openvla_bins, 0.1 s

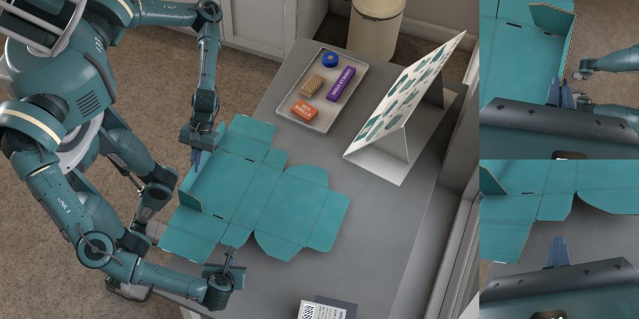R -27 281 1627, 13 -19 97, 99 8 -12, 0. L -129 22 1762, -15 88 45, -92 -29 27, 3. Base. Camera 2322, -5 -56 -83

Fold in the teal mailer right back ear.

130 123 136 129 128 129 0 128 126 127 125 127 129 0 128 128 128
